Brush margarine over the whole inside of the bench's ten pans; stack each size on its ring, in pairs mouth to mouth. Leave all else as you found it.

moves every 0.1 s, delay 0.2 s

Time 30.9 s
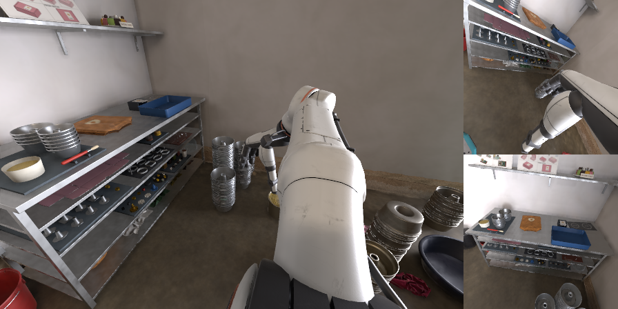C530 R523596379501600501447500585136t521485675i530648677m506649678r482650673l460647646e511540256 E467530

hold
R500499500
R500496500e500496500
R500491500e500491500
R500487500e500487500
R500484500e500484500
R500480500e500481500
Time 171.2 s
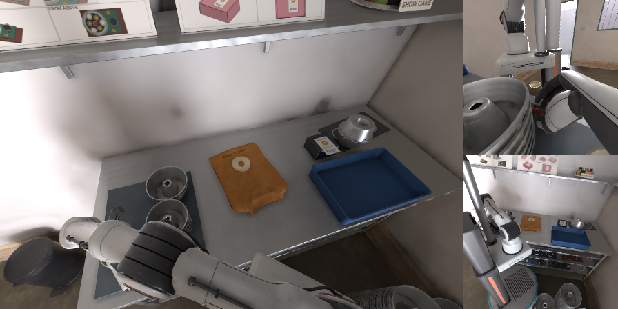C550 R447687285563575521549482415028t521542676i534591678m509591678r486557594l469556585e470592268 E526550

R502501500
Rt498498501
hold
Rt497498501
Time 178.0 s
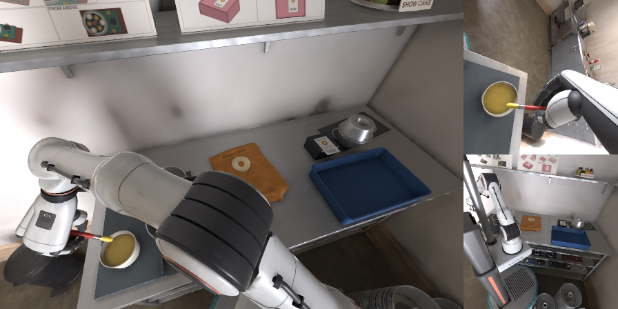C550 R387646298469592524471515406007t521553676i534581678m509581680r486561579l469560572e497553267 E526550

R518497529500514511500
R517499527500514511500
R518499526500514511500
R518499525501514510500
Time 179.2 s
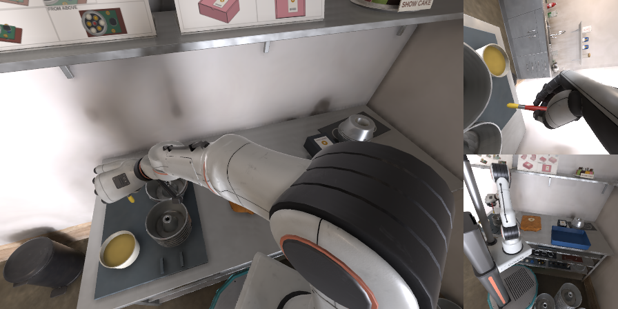C550 R408640335455572553418489444006t520553676i533581678m509581679r486561579l469560572e524538263 E526550

R519496524503516498500
R517497520503514496500
R514497515503512496500
R511498510502509497500
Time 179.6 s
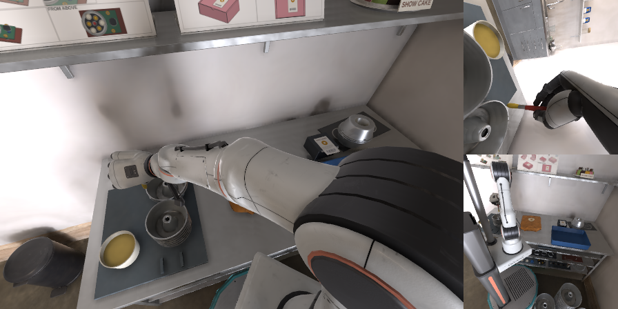C550 R418638347470570565406491466006t520553676i533581678m509581679r486561579l469560572e528536260 E526550

R508499506501505498500
Rt502525491m499486494
R501498500501501499500t501519494i498491497m500490496
Rm500490495
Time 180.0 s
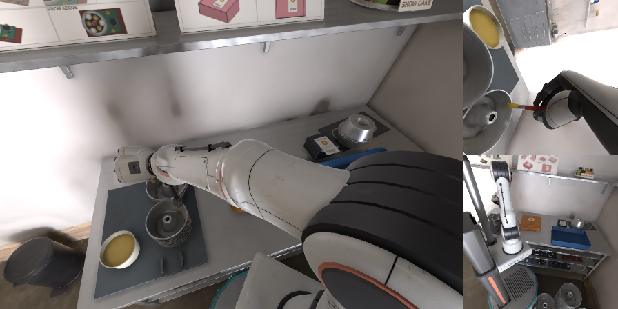C550 R423638352480570569403495477006t520553676i533581678m509581679r486561579l469560572e530535259 E526550

hold
R501499500
hold
hold
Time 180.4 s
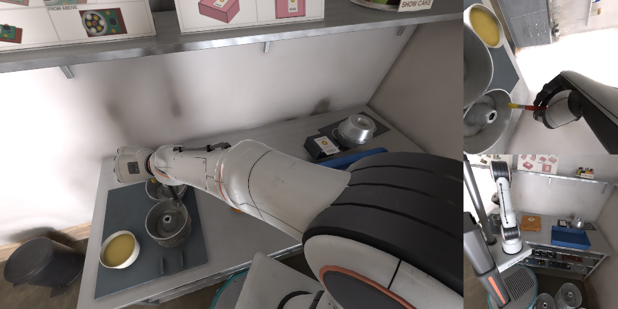C550 R423638352481569569403496478007t520553676i533581678m510581680r486561579l469560572e530535258 E526550

hold
R500499499
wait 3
R498510500
R494521501499500500500
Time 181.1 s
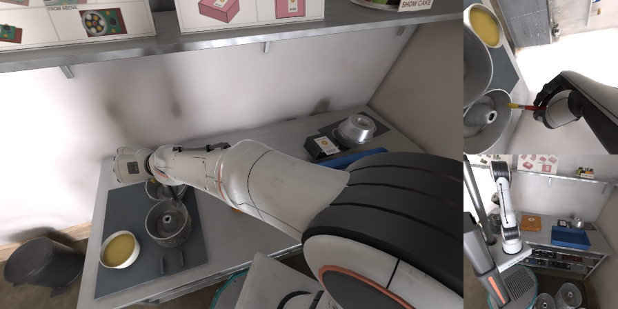C550 R422638352481569569403496477007t520553676i533581678m510581680r486561579l469560572e529535258 E526550

R486525503t502520493i498490496m499489495
R480518507
R484510517t502523492i498488496m499488495
R493502528t502526490i498487495m499486493
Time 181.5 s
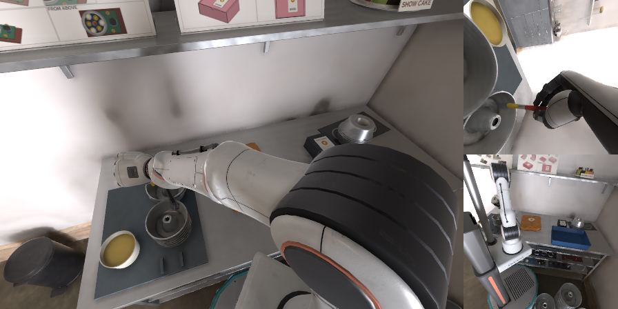C550 R419645353481570569403496478007t520553676i533581678m510581680r486561579l469560572e524537263 E526550

R509498537t503527489
R524498539i497487495
R536498533t503526490m498485493
R544499523
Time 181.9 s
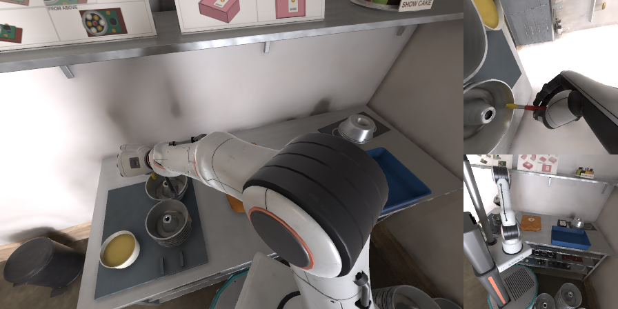C550 R417648366481570569403496478006t520553676i534580677m510581680r486561579l469560572e519542270 E526550

R548498509t502524492i497488496m499487494
R548499496t503525490i497487495m499486493
R544499482501501500500t503527490
R539500470
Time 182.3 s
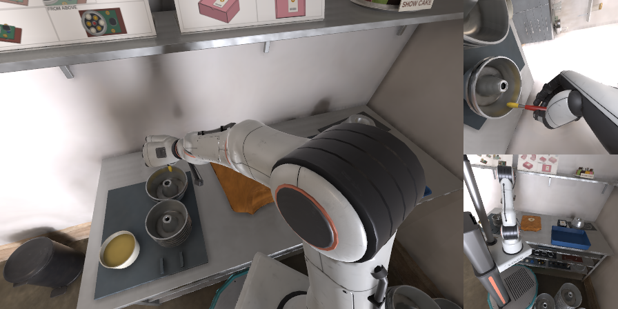C550 R436648373480570568403495477007t521553676i533581678m509581680r486561579l469560572e526540272 E526550

R528500460
R517500454
R502500450
R489500452
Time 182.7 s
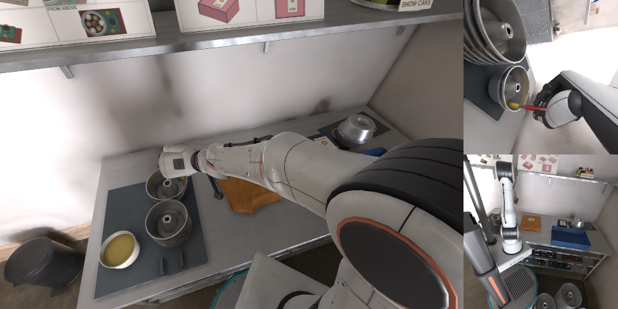C550 R449648362480569569403494477006t521553676i533581678m508580679r486561579l469560572e535535262 E526550

R476500458
R467500465
R459500476
R454500488t502524491i498487495m500488495
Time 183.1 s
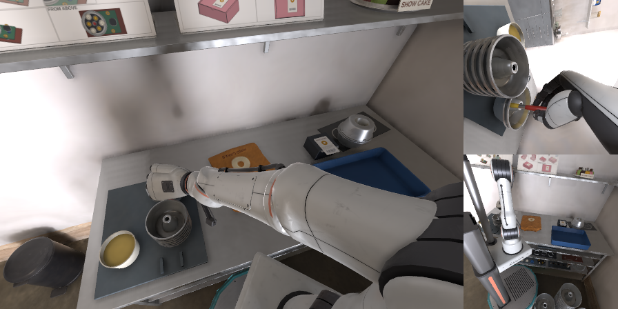C550 R443648341481569570403495478006t521553676i533581678m508580679r486561579l469560572e539532251 E526550

R453500504t502525491
R455499517t502527490i497486495m500487494
R463499529
R473499538
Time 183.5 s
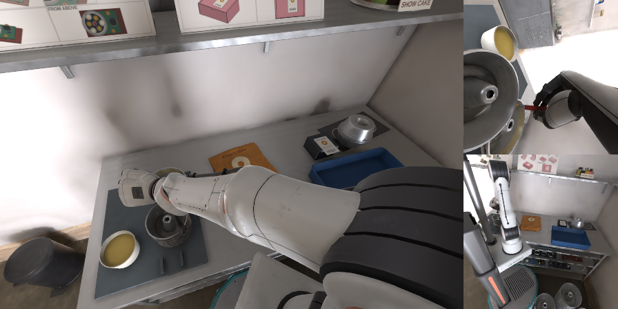C550 R426648338482570569402496479007t521553676i534581678m509581680r486562579l469560572e531534255 E526550

R487499546
R499498549
R513498548
R525498543
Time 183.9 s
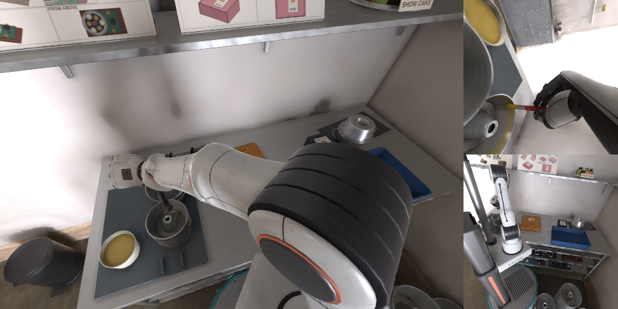C550 R414648356482570569402496478007t520553676i533580678m510581680r486562579l469560572e520540265 E526550

R537500534
R544503523
R547504508t503524491i498488495m499487494
R547504495t503525490m499486493
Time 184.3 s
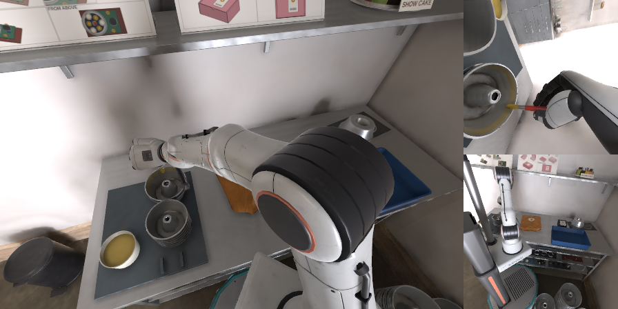C550 R426648372481570569403495477007t520553676i533580678m510581680r486562579l469560572e522542272 E526550

R543505481t504527490i498487495
R536505473t503527490
R521503481
R508501493
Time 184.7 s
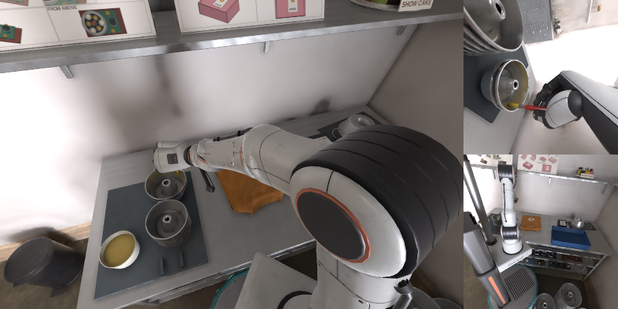C550 R442650369480569569403494477007t521553676i534581678m510581679r486562579l469560572e530538269 E526550

R501501499
hold
hold
hold
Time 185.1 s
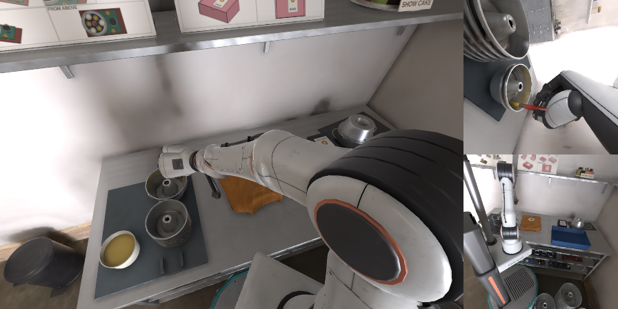C550 R447651365480569569403495478007t522553676i534581678m510580679r486562579l469560572e533536266 E526550

R502499499
hold
Rt501527490m498488495
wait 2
R506502480
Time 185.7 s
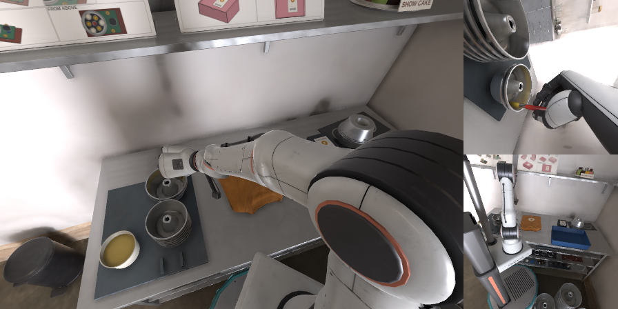C550 R448651365481570569403495478007t521553676i534581678m509580679r486562579l469560572e533536266 E526550

R509504461
R502504453
R490505456
R478506463
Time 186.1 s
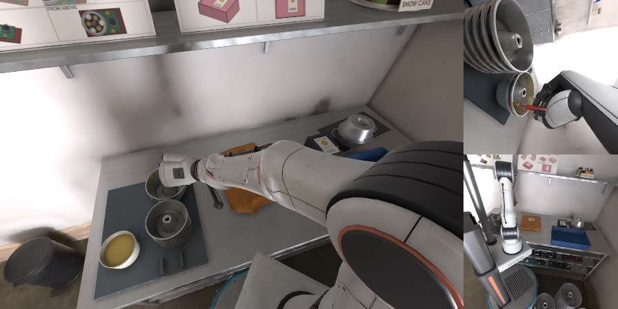C550 R449652354480569569403495478006t521553676i534581678m509580679r486562579l469560572e535535261 E526550

R469506469
R462505481
R459505492499499500500
R459505504
